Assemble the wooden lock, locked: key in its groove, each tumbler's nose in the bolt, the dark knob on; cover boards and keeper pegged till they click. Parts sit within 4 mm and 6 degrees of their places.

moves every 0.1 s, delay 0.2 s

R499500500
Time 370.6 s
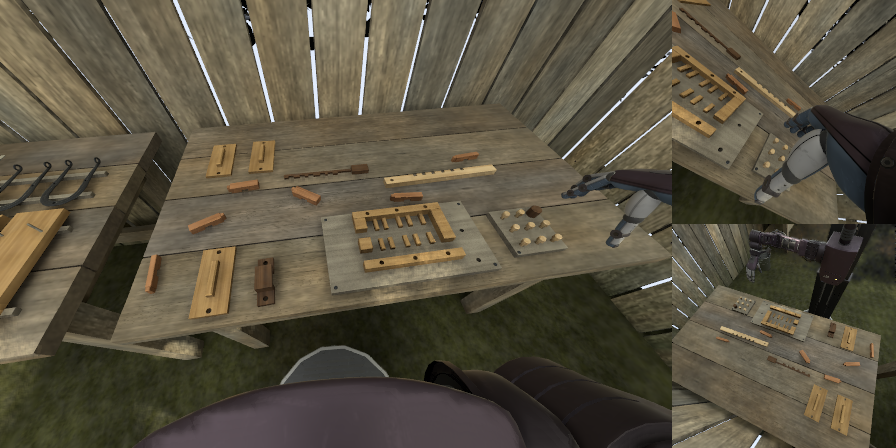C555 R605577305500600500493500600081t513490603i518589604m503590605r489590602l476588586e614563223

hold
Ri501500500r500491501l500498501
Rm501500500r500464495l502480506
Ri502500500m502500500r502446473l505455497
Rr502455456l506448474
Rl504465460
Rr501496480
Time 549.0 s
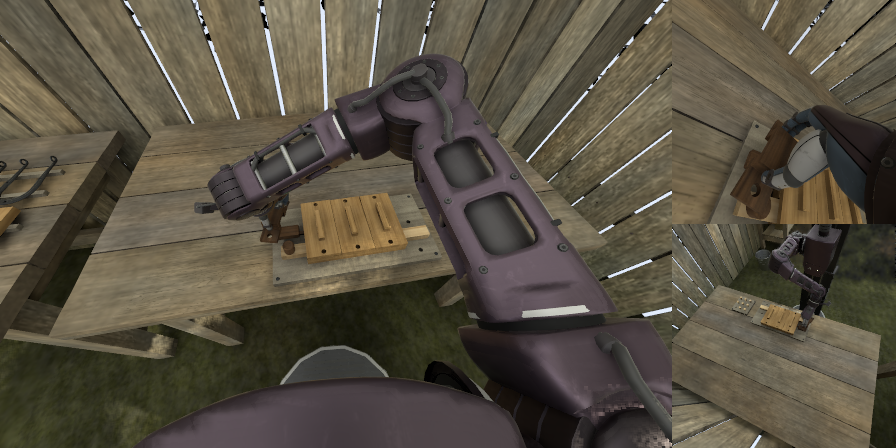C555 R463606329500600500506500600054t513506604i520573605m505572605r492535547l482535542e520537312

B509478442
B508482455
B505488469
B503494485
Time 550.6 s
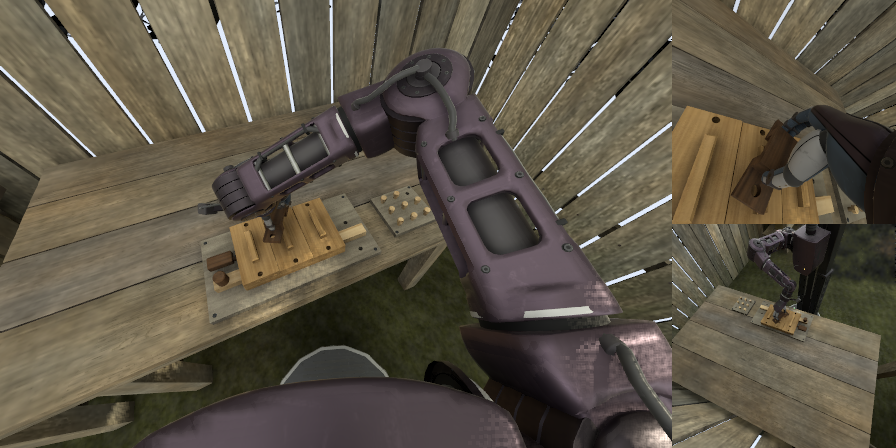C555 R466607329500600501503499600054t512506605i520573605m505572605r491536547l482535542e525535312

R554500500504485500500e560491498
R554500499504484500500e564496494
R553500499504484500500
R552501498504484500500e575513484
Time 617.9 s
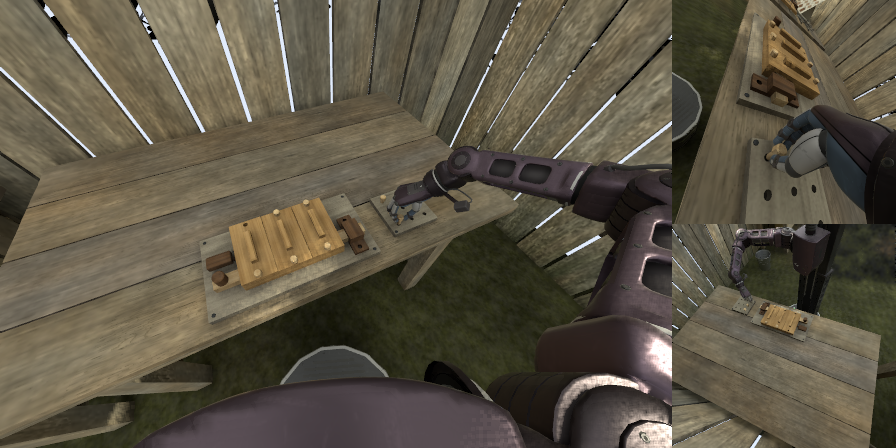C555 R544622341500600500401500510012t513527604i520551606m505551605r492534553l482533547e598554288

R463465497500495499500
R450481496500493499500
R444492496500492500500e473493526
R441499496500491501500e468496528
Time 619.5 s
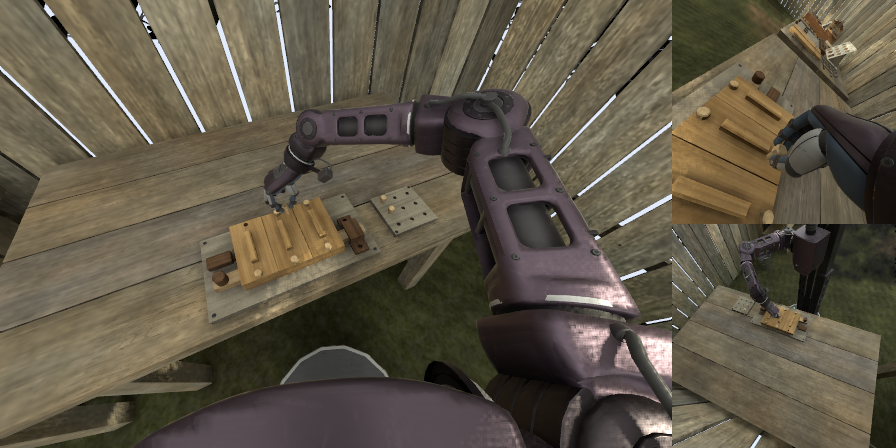C555 R467607336501600500404501471012t512527604i520551606m505551605r492535551l482534547e547546315

R445507495501492501500
R458515496501494501500
R474520497501496500500e469533491
R489516499
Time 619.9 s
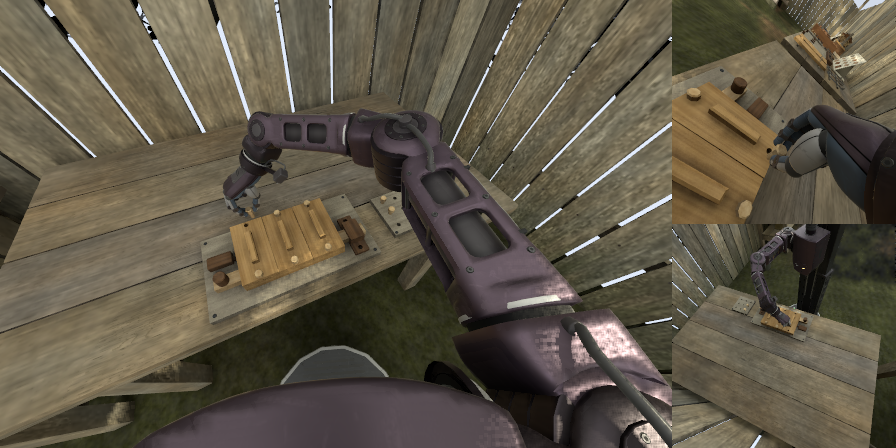C555 R445609334500600500408500461012t512527604i520551606m505551605r492535551l482534547e524552314

hold
hold
hold
hold
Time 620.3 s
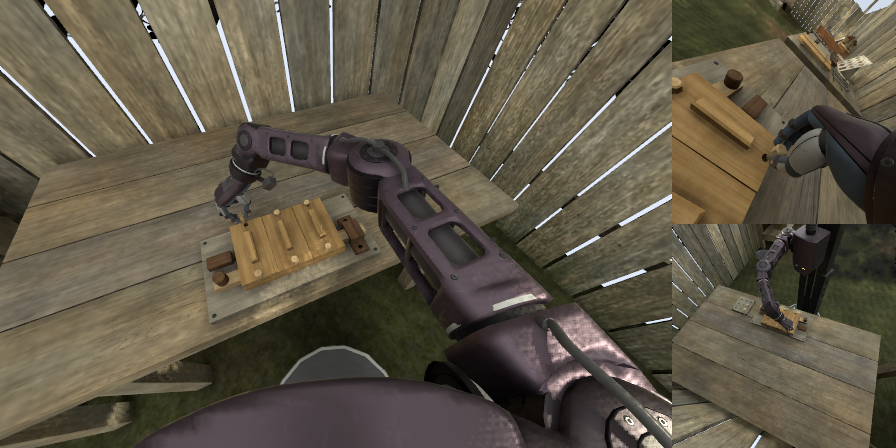C555 R440614334500600500409500459012t512527604i520551606m505551605r492535551l482534547e515560311

hold
hold
R501499499
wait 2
R500500499
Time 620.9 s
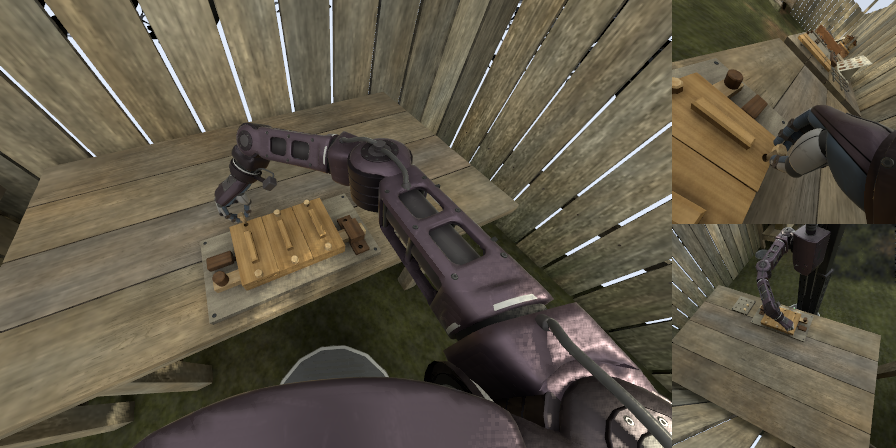C555 R441614334500600500409500459012t512527604i520551606m505551605r492535551l482534547e516560311

Rt501505499l501500499
hold
R499502499
R499506499
R498508498
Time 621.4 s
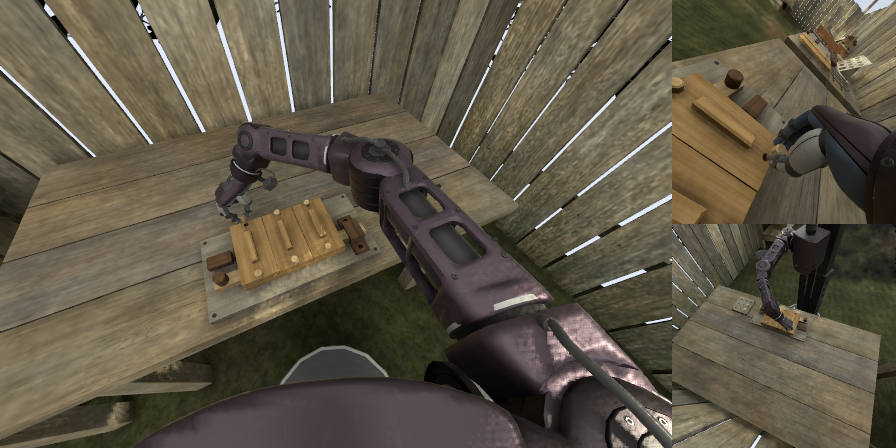C555 R441614334500600500409500459012t513527604i520551606m505551605r492535551l482534546e516560312

R499509499e498511498
R499506499e499510498
hold
hold
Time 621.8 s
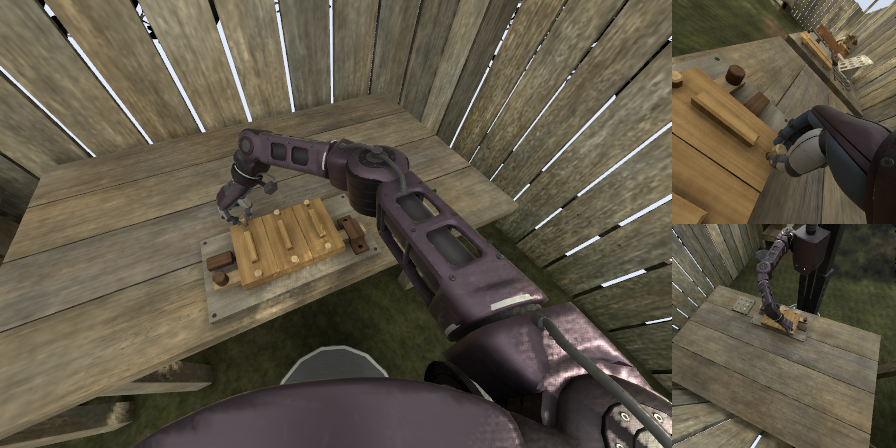C555 R440617334500600500409500459012t513527604i520551606m505551605r492535551l482534546e515563311

hold
R501503499t501510497i499495498m499495498
R503506500t502518494i499491497m499491496r500500499
R503508500t502522492i498489496m499489495r500500498l500500499
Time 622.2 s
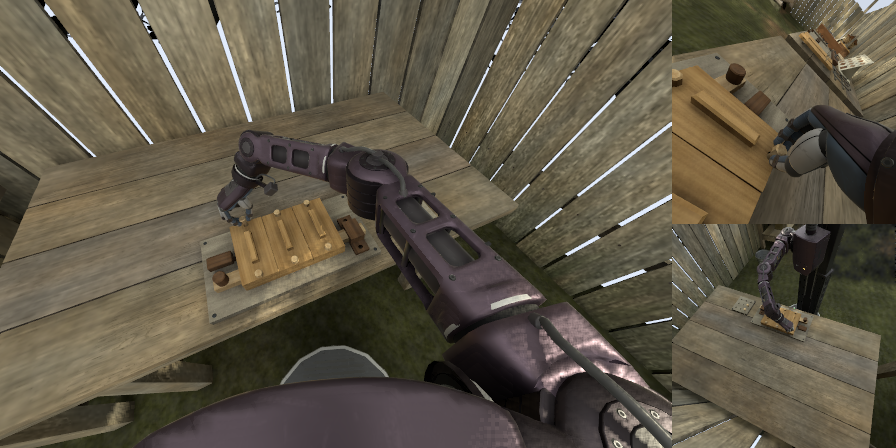C555 R440617334500600500409500459012t513527604i520551606m505551605r492535551l482534546e515564311

R501509500500501500500t502522492l500500498
Ri498489496r500500498
Rt501520492r500501498
Rl500501499
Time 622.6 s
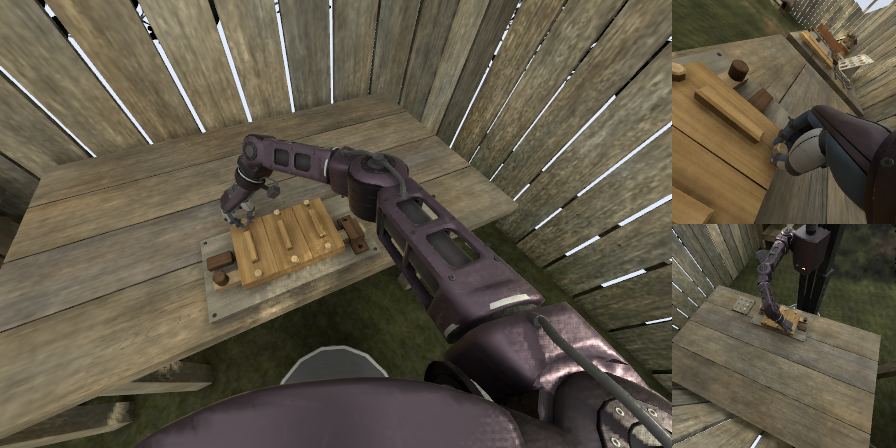C555 R441620334500600500409500460008t513529604i520550605m504550605r492535549l482534545e516566311

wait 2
Rt500510497i499494498m500495498
Rt500499500i499500500m500499500l500499500
Rt500498500i500502500m500502500
Rt500496500i500504500m500504500
Rt500495500i500506500m500506500r500500501l500500501
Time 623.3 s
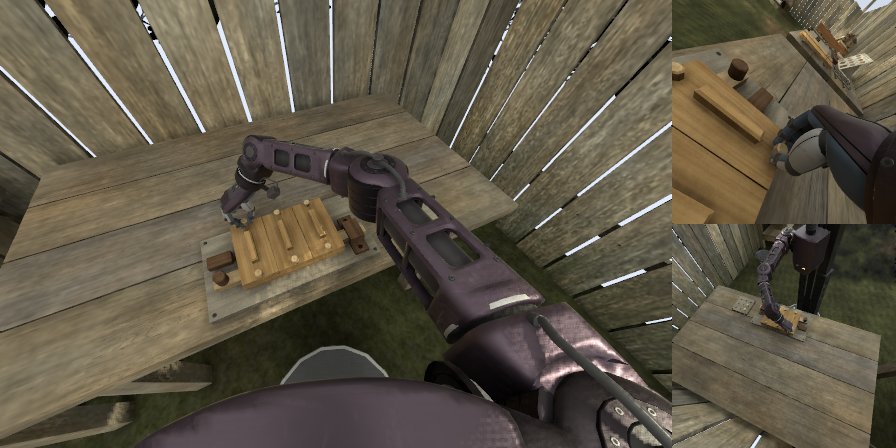C555 R441620334500600500408500460010t513528604i520551605m504550605r492535548l482534543e516566311

Ri500506500m501506500r500499504l501498502
Rt499497500i500503500m501503500r500499503l501499504
Rr500498503
Rr500498503
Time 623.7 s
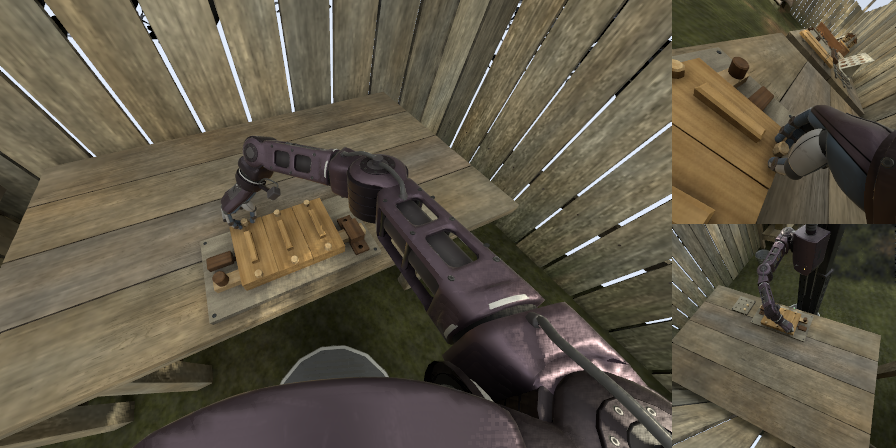C555 R441621334500600500408500460021t513523604i520557605m504556605r492535550l482533545e516566311

Rl500500501
R499493499r500500502l500500501
R498482498l500500501
R498479498t500505500i500495500m500496500r500501502l500500502
R499486498l500500502
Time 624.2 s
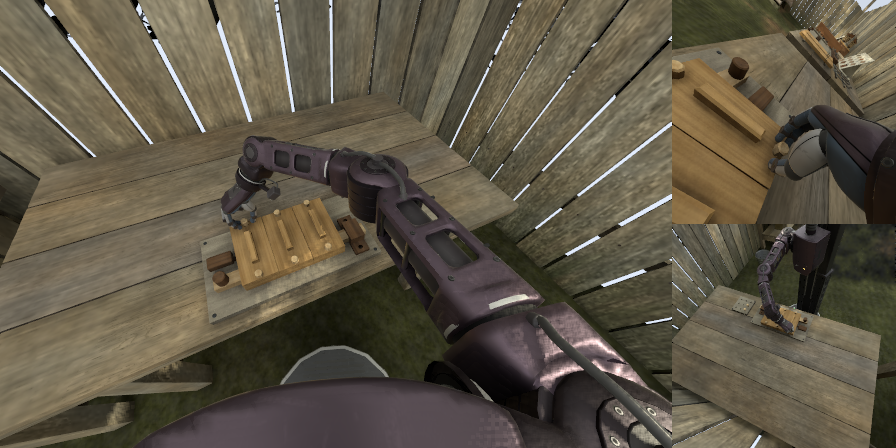C555 R441620334500600500408500460022t513522604i520557605m505557605r492533554l482533548e516566311

Ri500495500m500496500
R500498499t500504500i500494500m500496500
Rt500504500i500494500m500496500
Ri499494500m500496500
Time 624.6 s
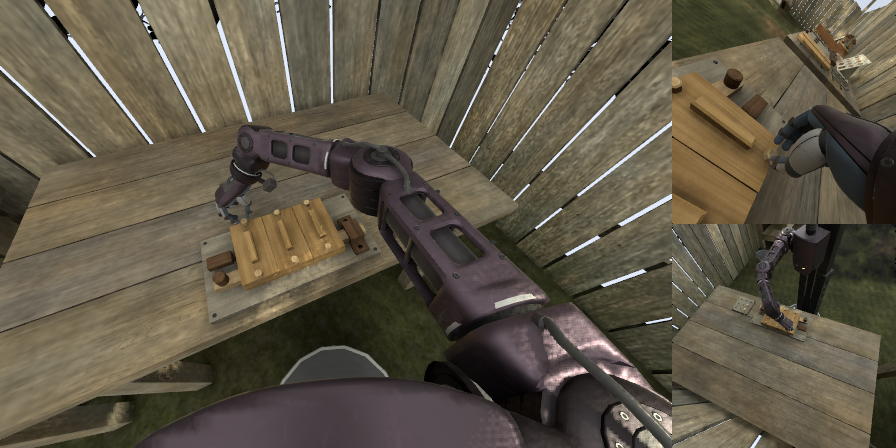C555 R440614334500600500408500460014t513526604i520552605m505553605r492534555l482533550e516563311

R499501499t500504500i499494500m500496500
Rt500504500i500494499m500496500
R500504499t500504500i500496499m500496500
R500507499t500504500m500496500
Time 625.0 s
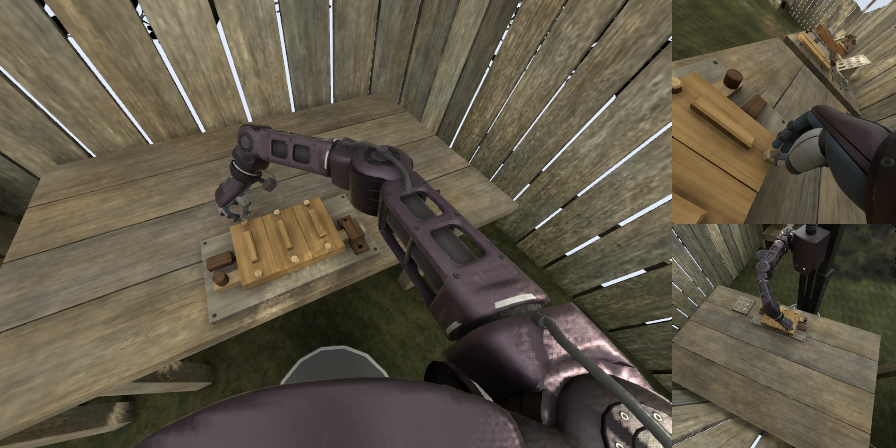C555 R440614334500600500408500460004t513530604i520546606m505548605r492534555l482533550e516563311

R500511499t500504500m500496500
R499512499t500504498i499498499m500499499
R500516498t501507497i499496499m500499499r500500498l500500498
R499519499
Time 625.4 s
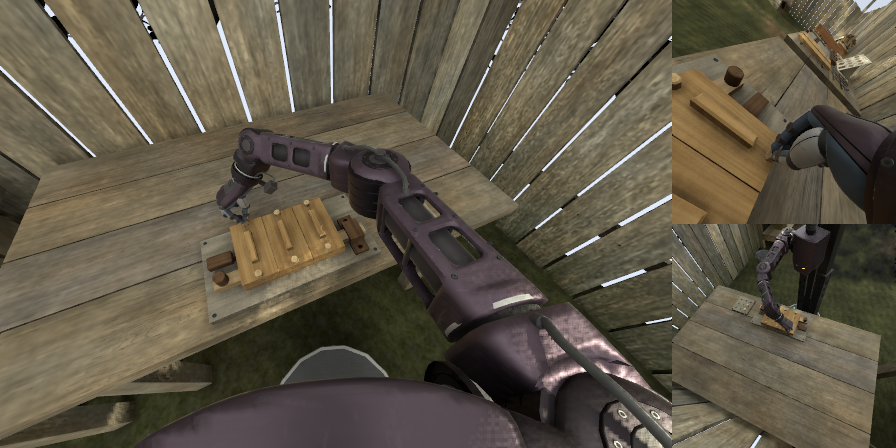C555 R440616334500600500408500460000t512534605i520542605m505543604r492534555l482533550e516564311

R499517500r500500497
Rl501501498
hold
Rr500501498
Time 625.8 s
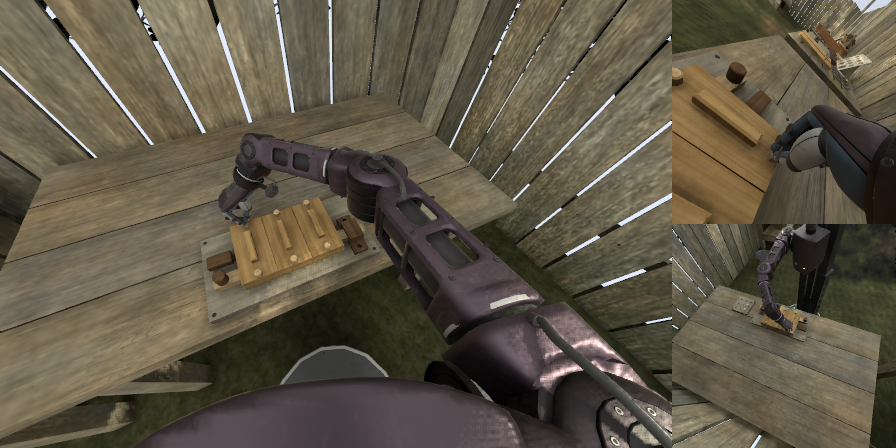C555 R440618335499600500408500460000t511533604i520541605m505542603r492534553l482533548e514566312

hold
R499513500l500500499
R503501501
R511488502499501500500r499500500e519488508
R529481506499504500500t502501499i500502500m500504501r499500501l500500501
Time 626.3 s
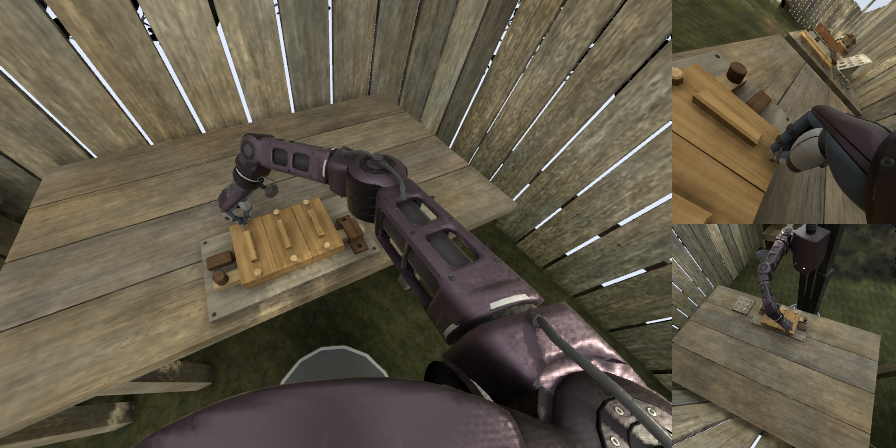C555 R440618335500600501408500460000t511534604i520541605m505542603r492534551l483534546e514566311

R547480508500507500500t501490501i501511501m500511501r500500502l500499503
R558488508500509500500t501484501i501515501m500515501
R560494508500509500500t500485501i501516500m500513501r500500502e562492504
R560499509500509500500i499510499r500500502l500500502e559495499
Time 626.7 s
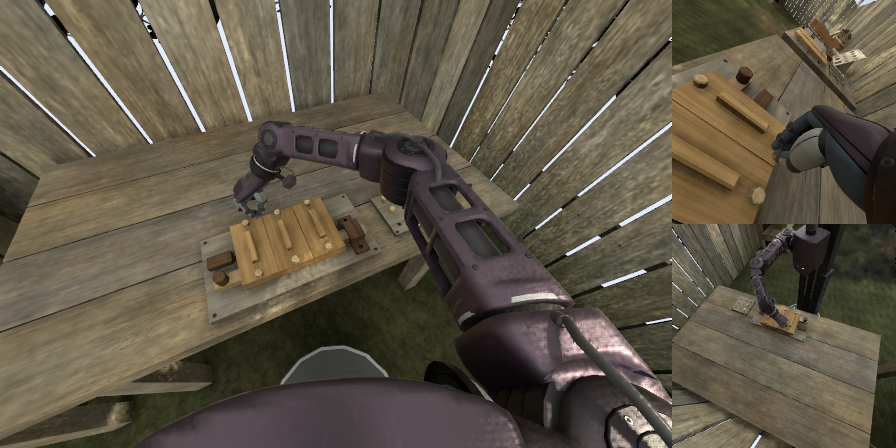C555 R453612336500600500406500466004t513532604i520546606m505549605r492534552l482533548e528561314

R559500509500509500500t500496500e557496494
R559500509499509500500i499502500r500500502e553496491
R559500509499509499500
R559500510500509499500
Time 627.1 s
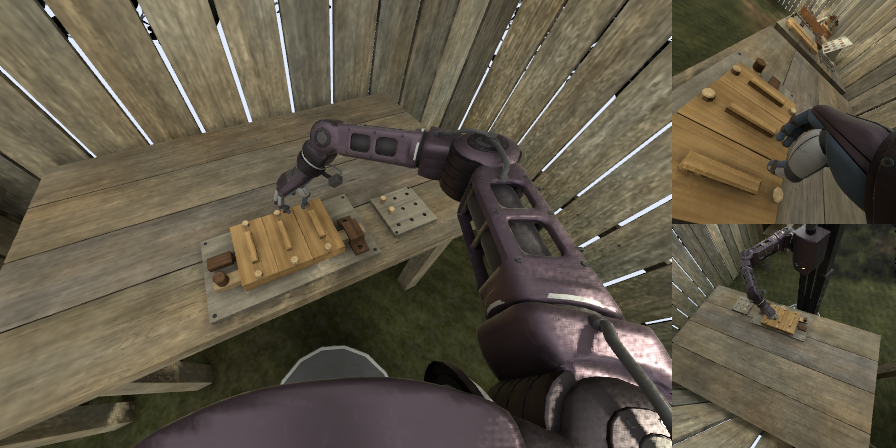C555 R477612340500600500402500478027t513520604i520559605m505559605r492534554l482533550e552559314

R559500510500509500500
R558500509500509500500
R559500509500509500500e539497479
R559500509500509499500
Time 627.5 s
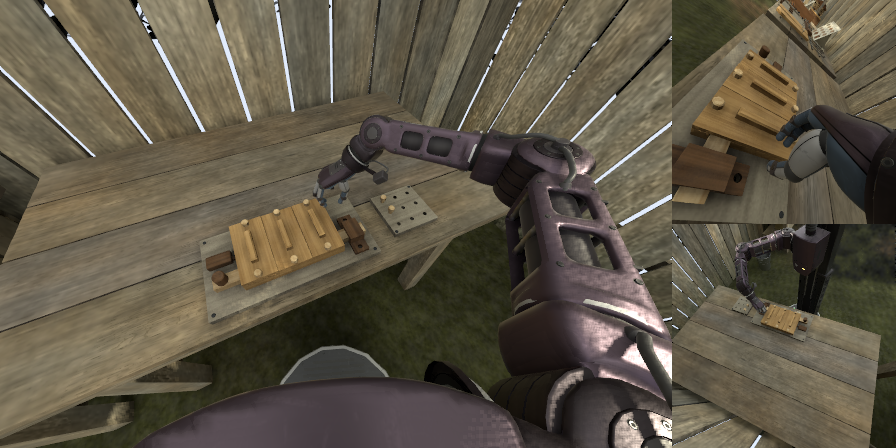C555 R500611344499600500400499490028t513519604i520560605m505560605r492534555l482533550e571558308

R559500510500509499500
R559502509500508499500
R556506509500508500500
R542514507500506500500
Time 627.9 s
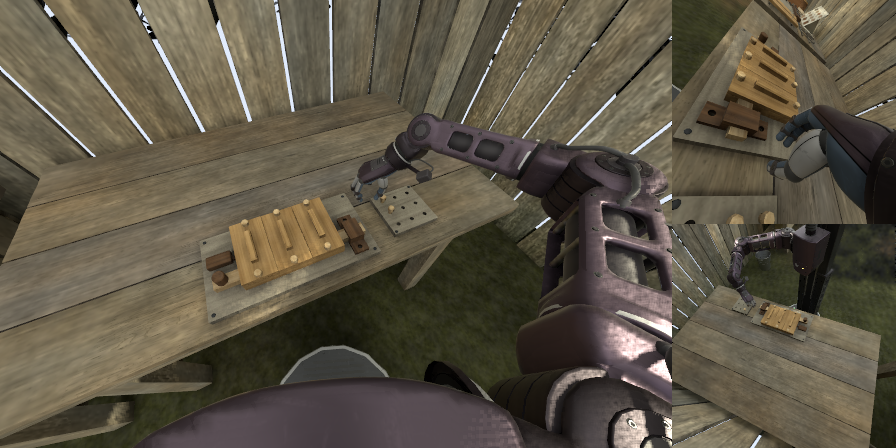C555 R524611348500600500400500503028t513519604i520560605m505560605r492534555l482533550e586557300

R526522504500504499500e507507492
R511517502500502499500
R503507500
hold
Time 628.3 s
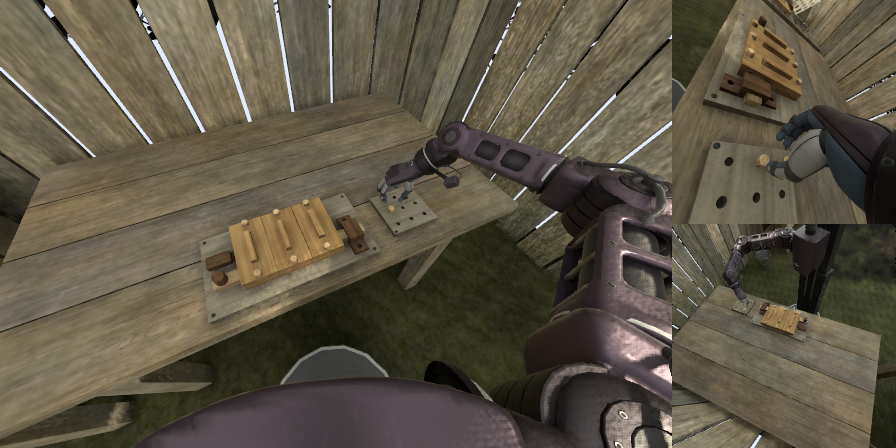C555 R539618351500600500401500510028t513519604i520560605m505560605r492534555l482533550e592561294

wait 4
R498499499
hold
R498499499
hold
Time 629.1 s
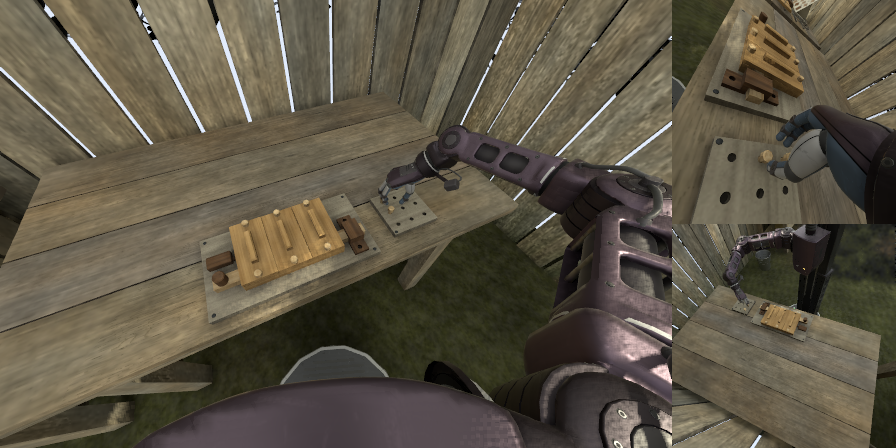C555 R540619351500600500401500511028t513519604i520560605m505560605r492534555l482533550e592561294

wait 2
R499508499t500503500i500499500m500499500
R499517500t500505499i500498499m500498499r500500498l500500498
R499522500t500502500i500499500m500499500r500499500l500500499
R499519500t500503500i500498500m500498500r500500499l500500499
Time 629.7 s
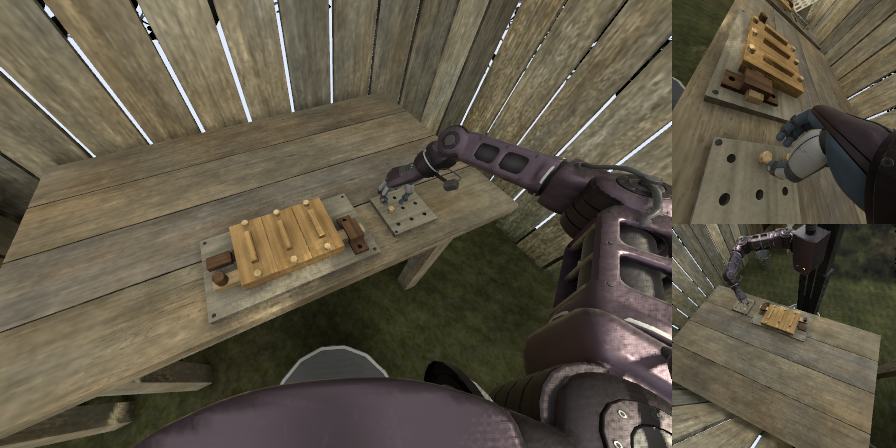C555 R539619351500600500401500511028t513519604i520560605m505559605r492534555l482533550e592561294

R499512499t500500501i500501500m501500500r500500501l500500501
Rt500503500i500498500m500498500r500500499l501500499
Rt500501500i500499500r500500501l501500501
Rt500505500i500496500m500495500
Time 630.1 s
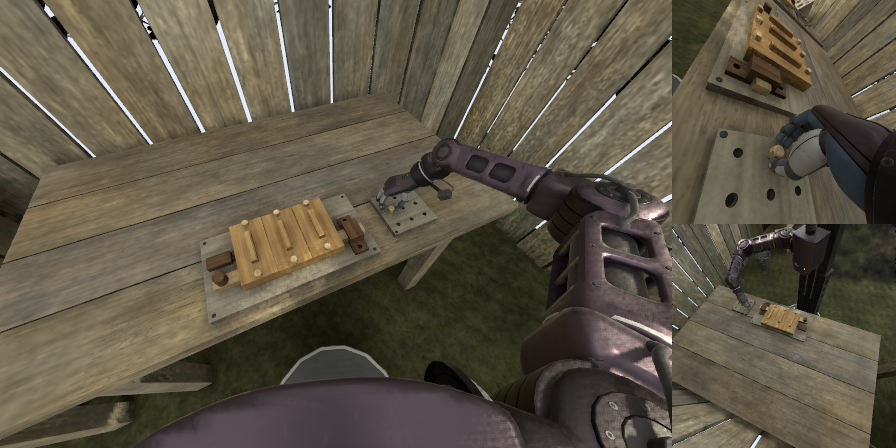C555 R539627351500600500401500511022t513523604i520558605m505558605r492534555l482533549e591565294

Ri500496500l500500501
Rt500504500i500496500m500495500
Rt500504500i500496500m500495500
Rt500499500i500499500m500495500
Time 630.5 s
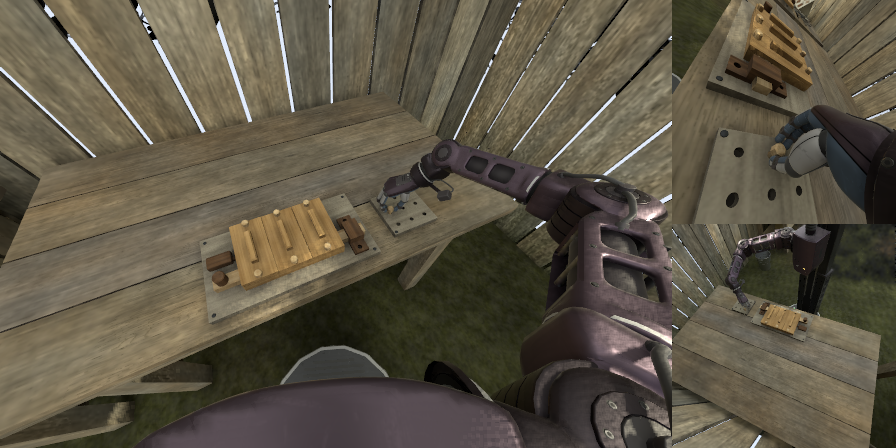C555 R539627351500600500401500511016t513526605i520555605m505554605r492534556l483533550e591565295

Rt500503499m500500499
R499498499t500506498i500499499m500500499r500500498l500500498
R499490499t500508498i500497499m500500499
R499479499t500506499m500498500r500500497
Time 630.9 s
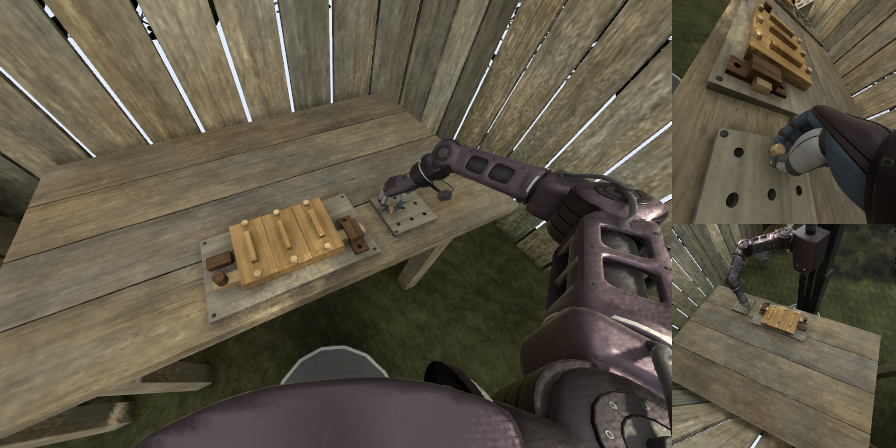C555 R539627351500600500401500511013t513526605i520553605m505550605r492534556l482533550e591565295

R497463498500499500500l500500498
R491453497500498500500t501504499m500497499r500500498e504477499
R475457493500495500500r500501498l500501498e497478505
R459469488500491500500e489484511
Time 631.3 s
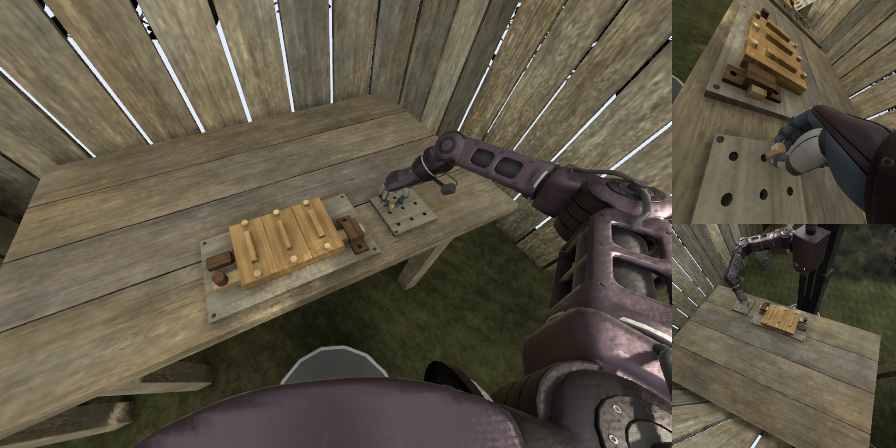C555 R539620351500600500401500510012t512528605i520553605m505552605r492534553l482533548e592562294

R446484484500488500500e480493518
R442495484500487500500e475497520
R445510484500488500500
R451521486500489500500
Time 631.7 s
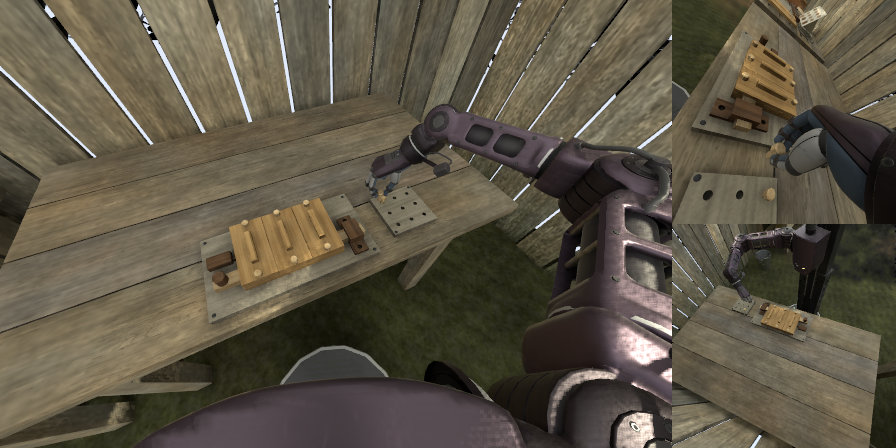C555 R525607347500600500400500500012t513528605i520553605m506551605r492535551l482534546e588555298

R467531490500493500500
R484531495500496501500
R496521497
R499509498
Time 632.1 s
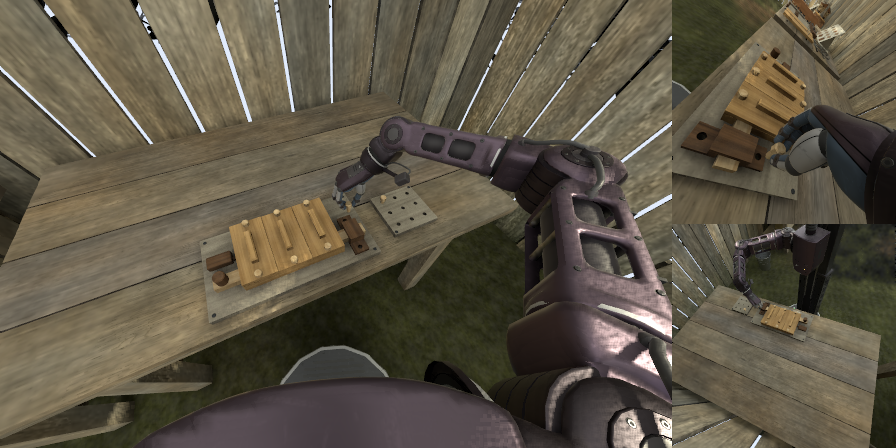C555 R507614342501600500401501485012t513528605i520553605m506551605r492535551l482534546e578559305

hold
hold
hold
R499503500500501499500
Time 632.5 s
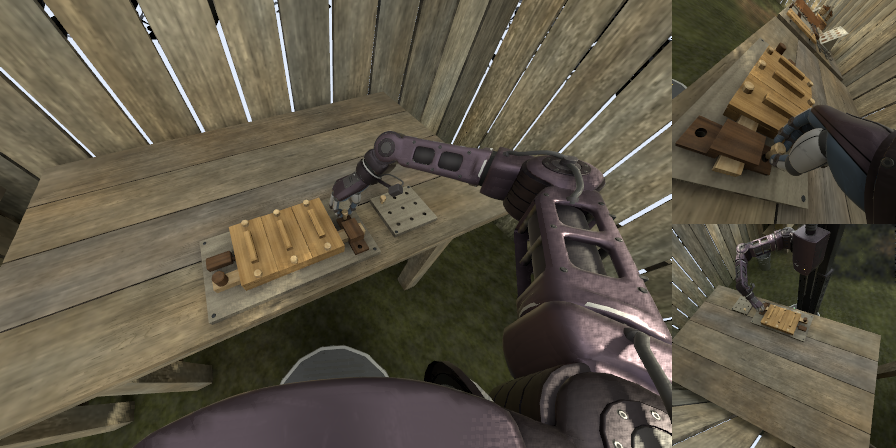C555 R506619342500600500401500484012t513528605i520553605m506551605r492535551l482534546e577562305

R499507500
R499509500
R499508499
Rt502505499
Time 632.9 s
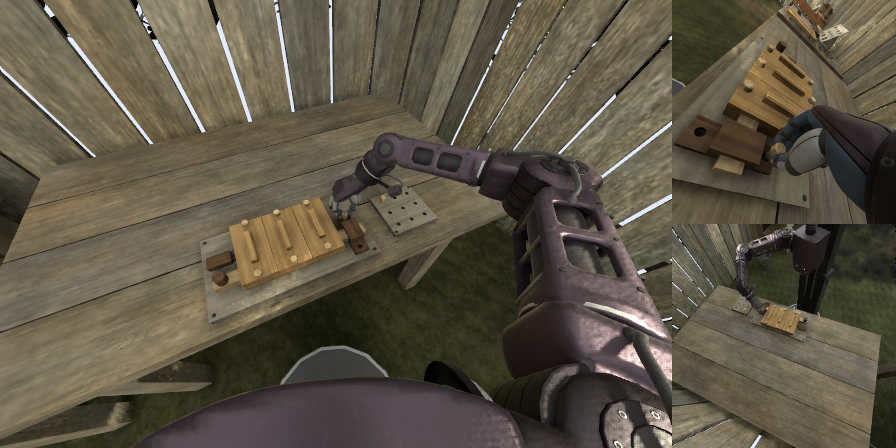C555 R506621342500600500401500485012t513528605i520553605m506551605r492535551l482534546e576563305

R499502499
hold
hold
hold
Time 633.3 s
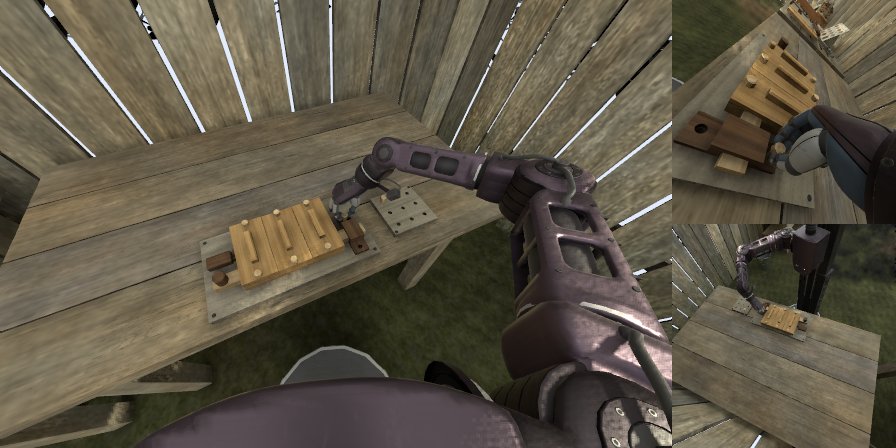C555 R506623342500600500401500485012t513528605i520553605m506551605r492535551l482534546e576564305

R501502500t501511497i499495499m500496499
R502505501t501518493i498491497m499493497r500500499
R502508500t502523490i498488496m499491496r500500498l500501498
R500509500m499491496
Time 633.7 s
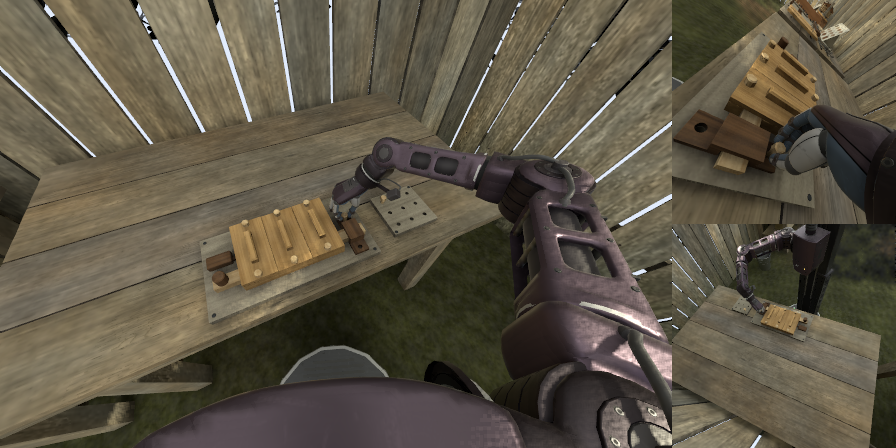C555 R506623342500600500401500485010t514529605i520553605m506550605r492535551l482534546e576564305

R500508499t502520491i498487496m500491496r500500498
Ri497485495m500494497l500500498
Rt502518493m500495498r499501498
hold
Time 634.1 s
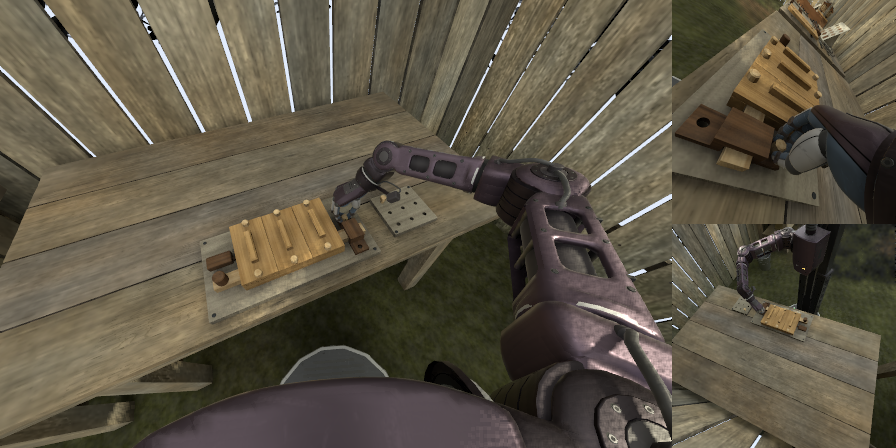C555 R506625343500600500401500485006t513532603i521555606m505547604r492535549l482535544e576566305

hold
Rt501509497i498492498m500498499
Rt500500499i500499500m500500499r501499501
Rt500498500i500502500m500502500
Rt500496500i500504500m500504500
Rt500488500i500510499m500512501r500500502l500500501
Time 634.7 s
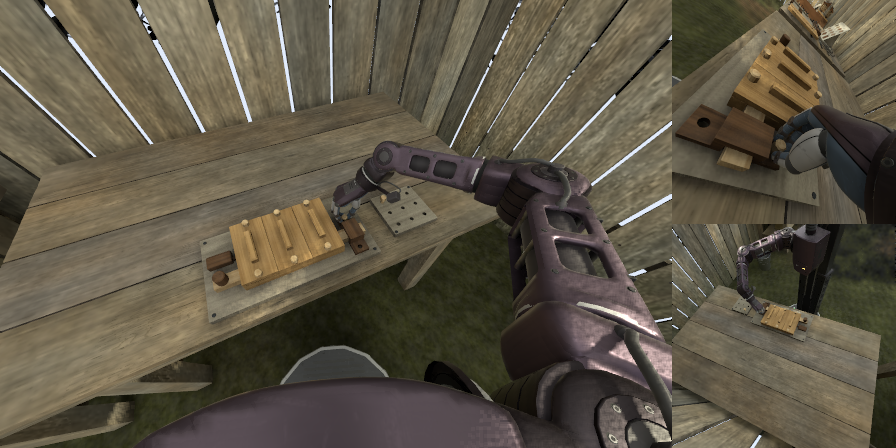C555 R507625343500600500401500485007t513532604i522555606m504547604r491535547l481535543e576566305

Rt500485500i499510499m501516501r500500502l501499504
R499499499t500489501i499504500m501514501r500499505l500499504
Rm501506501r500500503
Ri499497500m500500501r499500502l501498503
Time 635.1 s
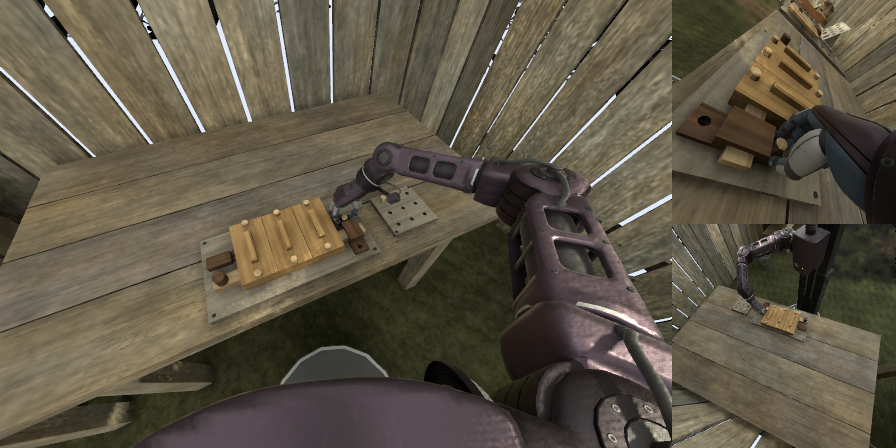C555 R507626342500600500401500485026t513522604i522563605m505558604r492535549l482534544e576566305

Rr499500503l501499503
R499496499
R499489499r500500502e501491501
R499483499r500500501l500500501
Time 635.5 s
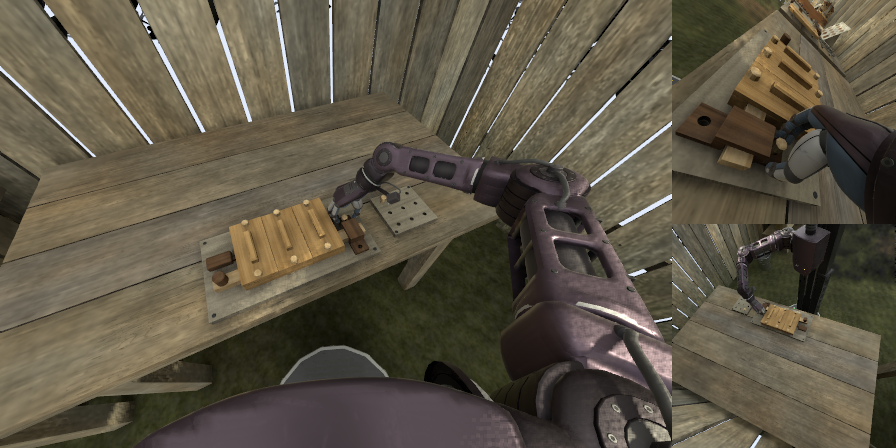C555 R507626342500600500401500485034t513516605i520563605m505563605r492534553l482532548e576566305

R499481499
R499486499
R499492499
hold
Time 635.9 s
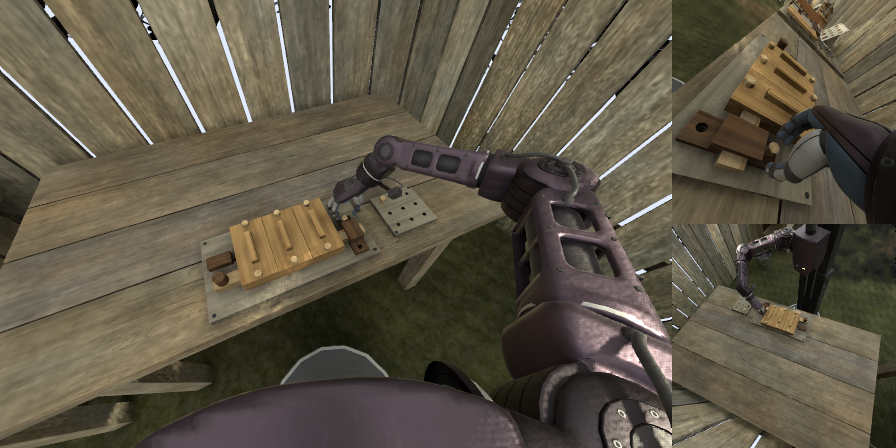C555 R507621342500600500401500485034t513516605i520562605m505563605r491534555l482532550e576563305

hold
hold
R498505497t500503500i500499500m500498500
R496510495t500506499i500497500m500497499r500500498l500501498
R496513495t500502500i500499500m500498500r501500500l500501500
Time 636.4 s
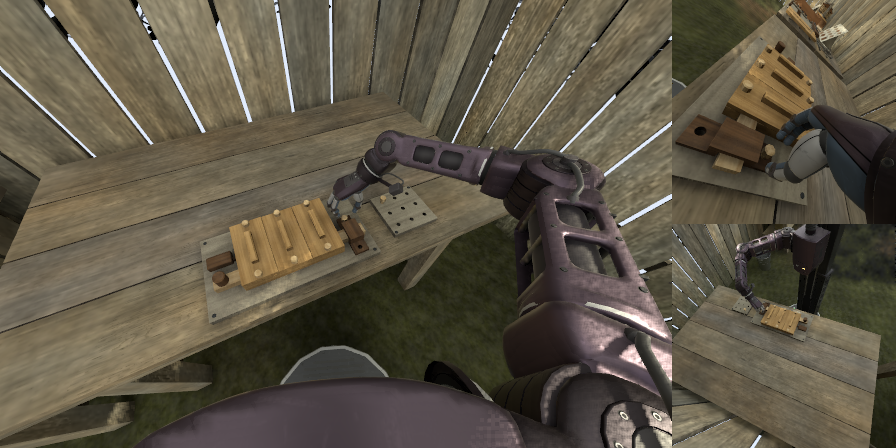C555 R507619342500600500401500485034t513516605i520562605m505563605r491534555l482532550e577562305

R498512497t500506499i500497500m500497499r500500499l500501499
R499508499t500501500i500499500m500499500r500500501l500500501
Rt499499500
Rr500500501
